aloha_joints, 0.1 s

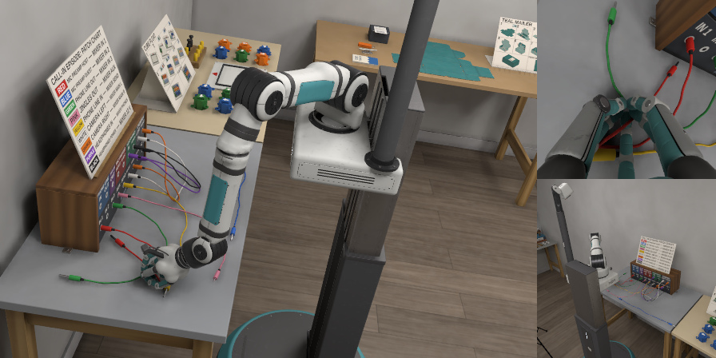R joints -53 72 98 83 -43 95, 502 302 25, 66 -25 -71, -54 -81 -22, 9, tips 0 -12 147, 11 -4 146, 7 10 146, -8 11 146, -12 -4 146. Torso joints 908. Camera 221 1493 1169, 0 -84 -55, -99 -8 13
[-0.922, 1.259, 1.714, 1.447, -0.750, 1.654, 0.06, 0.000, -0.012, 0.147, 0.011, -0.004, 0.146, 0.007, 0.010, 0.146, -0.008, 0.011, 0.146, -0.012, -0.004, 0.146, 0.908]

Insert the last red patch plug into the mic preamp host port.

[-0.930, 1.256, 1.699, 1.485, -0.751, 1.625, 0.03, 0.000, -0.011, 0.147, 0.011, -0.004, 0.147, 0.006, 0.009, 0.147, -0.007, 0.009, 0.147, -0.011, -0.003, 0.147, 0.908]
